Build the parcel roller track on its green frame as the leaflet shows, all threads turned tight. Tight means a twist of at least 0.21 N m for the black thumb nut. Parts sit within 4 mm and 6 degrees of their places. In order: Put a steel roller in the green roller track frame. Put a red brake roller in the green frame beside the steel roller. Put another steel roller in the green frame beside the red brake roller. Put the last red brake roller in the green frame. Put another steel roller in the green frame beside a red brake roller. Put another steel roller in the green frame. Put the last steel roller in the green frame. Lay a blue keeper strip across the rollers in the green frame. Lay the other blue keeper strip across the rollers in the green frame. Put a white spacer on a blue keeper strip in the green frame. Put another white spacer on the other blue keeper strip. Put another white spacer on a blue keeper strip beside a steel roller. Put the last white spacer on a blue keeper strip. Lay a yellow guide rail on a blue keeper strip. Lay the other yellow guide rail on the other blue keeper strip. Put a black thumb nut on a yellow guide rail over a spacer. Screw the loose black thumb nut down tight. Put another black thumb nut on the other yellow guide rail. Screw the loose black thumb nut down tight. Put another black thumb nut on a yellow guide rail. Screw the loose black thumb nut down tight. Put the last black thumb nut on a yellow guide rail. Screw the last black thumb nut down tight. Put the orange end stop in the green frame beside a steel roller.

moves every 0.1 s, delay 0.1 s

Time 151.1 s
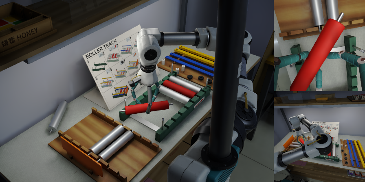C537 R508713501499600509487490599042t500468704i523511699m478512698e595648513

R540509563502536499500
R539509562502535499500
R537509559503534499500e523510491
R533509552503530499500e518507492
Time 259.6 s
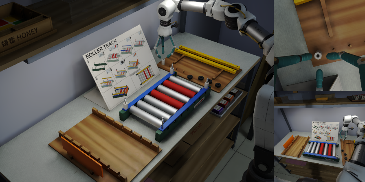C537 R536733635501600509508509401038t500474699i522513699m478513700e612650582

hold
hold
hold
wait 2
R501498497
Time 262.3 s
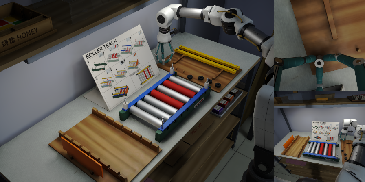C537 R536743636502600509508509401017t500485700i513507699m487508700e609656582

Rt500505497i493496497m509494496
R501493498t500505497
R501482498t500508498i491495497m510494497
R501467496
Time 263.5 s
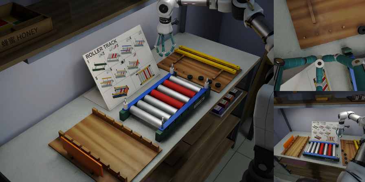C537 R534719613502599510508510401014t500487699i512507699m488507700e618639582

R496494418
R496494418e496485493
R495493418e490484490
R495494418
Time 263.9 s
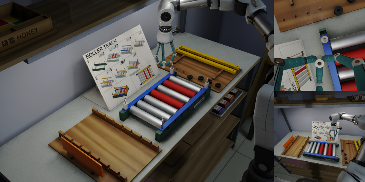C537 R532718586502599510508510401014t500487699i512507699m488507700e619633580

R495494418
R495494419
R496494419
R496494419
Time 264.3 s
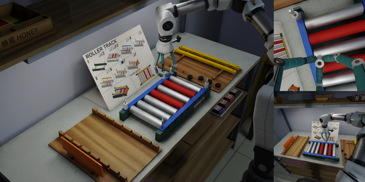C537 R530716559502599510508510401014t500487699i512507699m488507700e613627576

R495494418
R495494418e468486473
R495495418
R495495419
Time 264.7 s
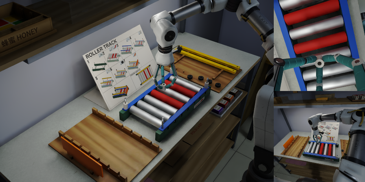C537 R527714532502599510508510401014t500487699i512507699m488507700e603623568

R496494419
R496494422500500500500
R496495427
R497496438
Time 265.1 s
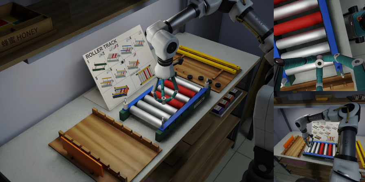C537 R525713506503599510508510401014t500487699i512507699m488507700e591618556

R497497450i489495497
R498499465
R499503478
R500505489
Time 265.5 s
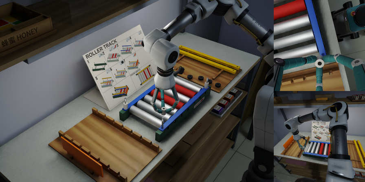C537 R524712490503599510508510401014t500487699i512507700m488507700e582616545

R500504495
R500502498
hold
hold
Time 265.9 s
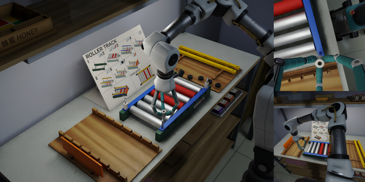C537 R524714488502599510508510401014t500487699i512507700m488507700e581617544

hold
hold
Ri489494496m512494496
R500500499
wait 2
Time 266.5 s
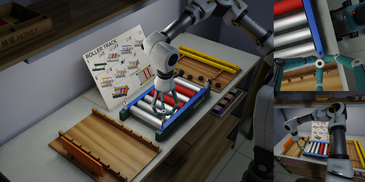C537 R524714488502599510508509401014t500487699i512507700m488507700e581617544

R500503500498500500500
R499507501496500501500
R499510502
R499510501
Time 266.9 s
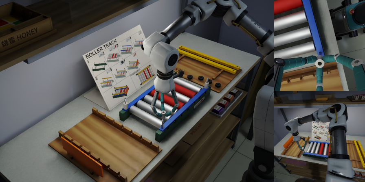C537 R524715488502600507508507401014t500487699i512507700m488507700e581618545

R500506499
hold
hold
hold
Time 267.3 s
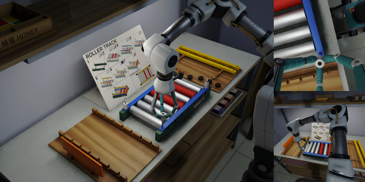C537 R524718489502600506508506401014t500487699i512507700m488508700e581620547

R501508498
R501517498
R501525499
R500527499
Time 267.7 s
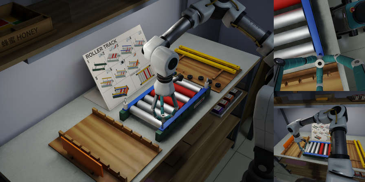C537 R524721488502600506508506400014t500487699i512507700m488508700e580621547

R500526499
R500523498
R500515498
hold
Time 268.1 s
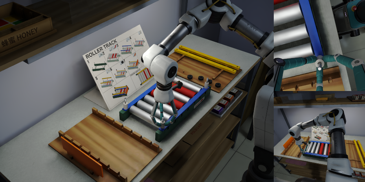C537 R524730489502600506508506401014t500487699i512507700m488508700e578625547

hold
hold
Rt500505499i491496497m509495497
Rt500502499i497498499m503498499
Rt500499500i501500500m499500500
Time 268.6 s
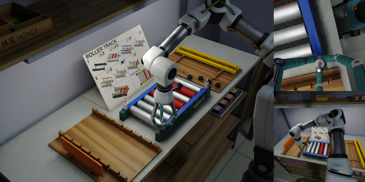C537 R524731488502600506508506401015t500487699i512507700m488508700e577626547

Rt500499500i501501500m499501500
Rt500498500i502501500m499501500
Rt500498500i502501500m498501500
Rt500495500i504503500m495503500
Rt500491500i508504500m492504500
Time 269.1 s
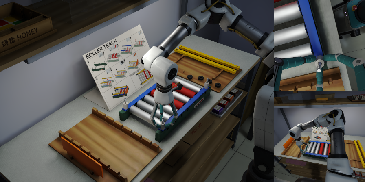C537 R524731488502600506508506401021t500484699i515509700m485509700e577626547

Rt500492500
Ri504502500
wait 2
R500497499
R500489499
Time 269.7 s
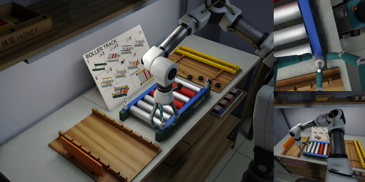C537 R524731488502600506508506401038t500475699i522513700m478513700e577626547

R501478499e508488502
R502466501500501500500e512483503
R504460505e516481506
R508465516500503500500e521484514
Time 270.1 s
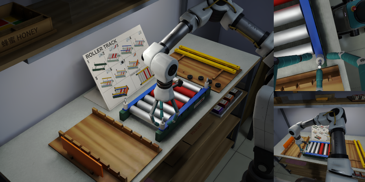C537 R524725489501600506508506400038t500475699i522513700m478513700e579623547

R513476528500504500500
R519489541499506500500
R524499550499507500500
R528504560499509501500
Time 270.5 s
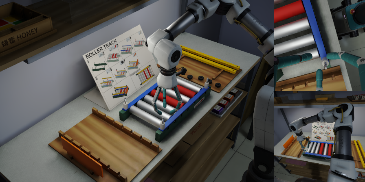C537 R528716497501600506504505400038t500475699i522513700m478513700e588618553

R531507566500510501500
R533507569500511500500
R534508570500511500500e557509538
R533508569500510500500
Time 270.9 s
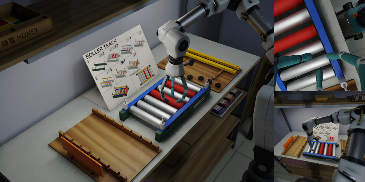C537 R538718518501600504493504400038t500475699i522513700m478513700e605620568

R533508569500510500500
R533507569500510500500
R533507570500511500500
R533507570500511500500e558517519
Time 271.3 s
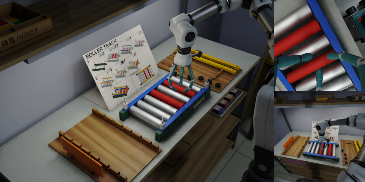C537 R549721542501600503481503402038t500475699i522513700m478513700e625625579

R533508570500511500500e555521516
R533507570500510500500e554528515
R533507570500510500500e552531513
R533508571500510500500
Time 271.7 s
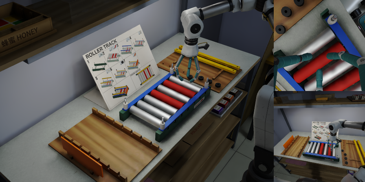C537 R560724566500600502468502405038t500475699i522513700m478513700e645631585

R533507570500511500500
R533508569500511500500e538527504
R533507570500511500500e534525502
R534507570500510500500
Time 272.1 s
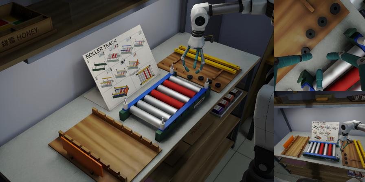C537 R572727590500600501457501410038t500475699i522513700m478513700e660641587

R534507570500510500500
R533507569500510500500
R532507568501510500500
R529506562501510500500
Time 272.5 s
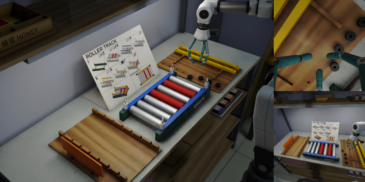C537 R583730614500600499447500415038t500475699i522513700m478513700e668647587

R526505554501508500500e500505501
R520504541501507500500
R515505530501505500500
R509509517
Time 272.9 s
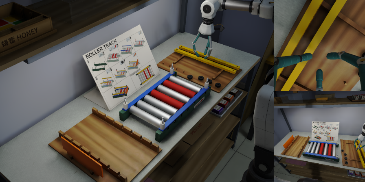C537 R593732633500600499438499421038t500475699i522513700m478513700e669649587

R504512509
R502510502
hold
hold
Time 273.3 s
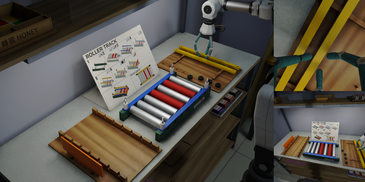C537 R595736638500600500436500423038t500475699i522513700m478513700e669651588

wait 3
R500498498
R500497498
hold
hold
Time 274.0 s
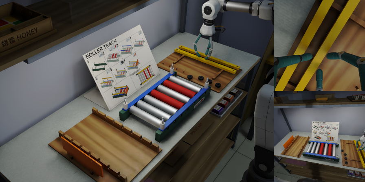C537 R595736638500600500436500423038t500475699i522513700m478513700e669651588

R500498498
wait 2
Rt500503500i504502500m496502500
hold
Ri504503500m496502500
Ri504503500m496502500
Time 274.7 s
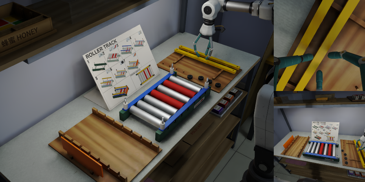C537 R595736638500600500436500423041t500477699i526515700m475515700e669651588

Ri504503499m496502499
Rm496502499
Ri502501500
hold
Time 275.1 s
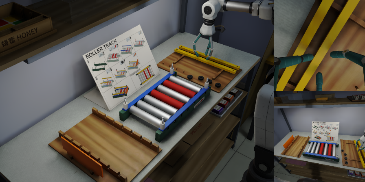C537 R595736638500600500436500423048t500478699i530518699m470517699e669651588

hold
R500507498
R500515498
R501520497
R501519498500501500500
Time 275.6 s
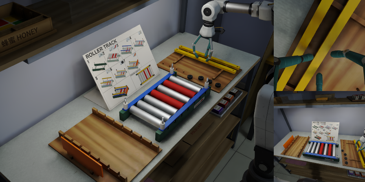C537 R595739638500600500436500423050t500478699i531518700m469518699e669652588

R501512498
hold
R500500498500500500500
hold
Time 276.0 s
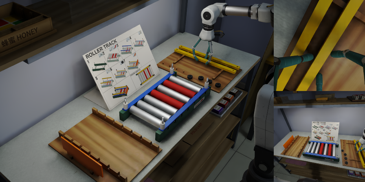C537 R595744638500600500436500423049t500478699i531518700m469518699e668654588

hold
Rt500502501i495497500m504498500
hold
R500498499t500502501i495497500m504498500
Rt500503500m503498500
Rt500504500i499499500
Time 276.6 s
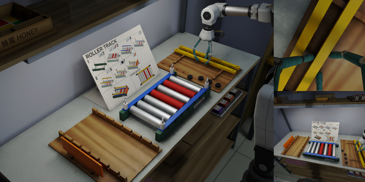C537 R595744638500600500436500423042t500480700i526515700m473516699e668654588

Rt500504500
Rt500504500
Rt500505500m501499501
Rt500506499i500498500m502498501
Rt500507498i500497499
Rt500508498i500496499m503496499
Ri500495499m502495499
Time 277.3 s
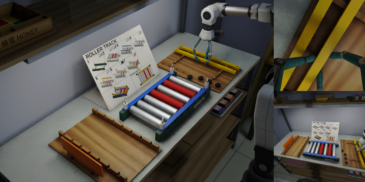C537 R595744638500600500436500423037t500484701i525516700m475516700e668654588

Rt500508498i499494499m500495499
hold
R500494498
R500485498
R500475495
R499467490
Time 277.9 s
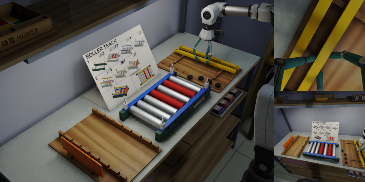C537 R595743638500600500436500423037t500485701i525515699m475516700e668653588

R496463482500499500500
R491461473500497500500
R485459463500495499500e502486497
R480457453500493499500e500484497
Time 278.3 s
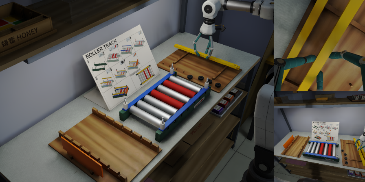C537 R594732634500600500437500423037t500485701i525515699m475516700e671650587

R474456446500490500500e493481498
R469459442500487500500
R463465441500483500500
R456473442499477500500
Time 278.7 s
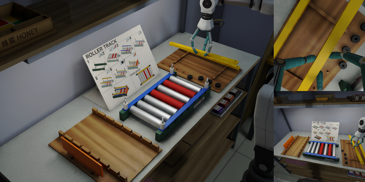C537 R586718618500600500445500416037t500485701i525515699m475516700e670644586

R449482443499472500500
R444492446499467499500e453487501
R441498449500465500500e446487499
R439502450500463500500
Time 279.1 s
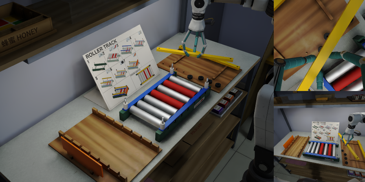C537 R569711599500600500472500404037t500485701i525515699m475516700e657639587

R438503451500462501500
R439504451500462500500
R439504451500462501500
R439503451500462501500e438502486
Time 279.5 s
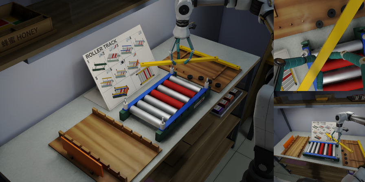C537 R548712583501600500516500401037t500485701i525515699m475516700e637635585

R440503452499463501500e441502483
R443503455500465500500
R450503460500469500500
R459502466500474501500
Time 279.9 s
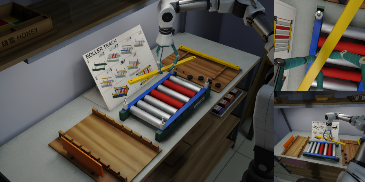C537 R528714568501600500556500417037t500485701i525515699m475516700e615635580

R469503475500481501500
R478505484500488501500
R486506491500493501500
R493504496
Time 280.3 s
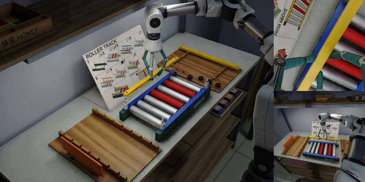C537 R516715559501600500574499433037t500485701i525515699m475516700e603637574

hold
hold
hold
hold
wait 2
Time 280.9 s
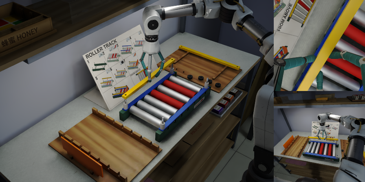C537 R513717558500600500577500436037t500485701i525515699m475516700e601638574

hold
R501503499500501500500
R501507499500502500500
R501510499
R500510498
R500506498
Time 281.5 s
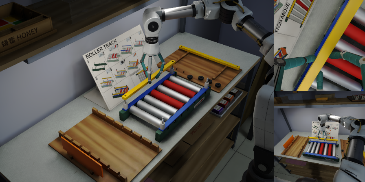C537 R514720558500600500576500435037t500485701i525515699m475516700e601639574

hold
hold
hold
R500504498499500500500
R500510498
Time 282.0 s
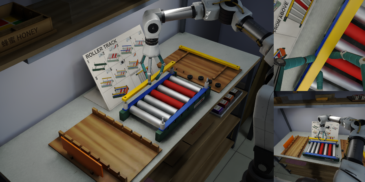C537 R514721558500600500576500435037t500485701i525515699m475516700e601640574

R500513498
R500513499
R501508498500500501500
hold
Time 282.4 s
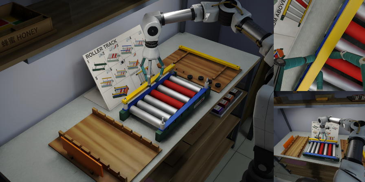C537 R513725558500600499576499435037t500485701i525515699m475516700e601643575

hold
R500498499
hold
hold
hold
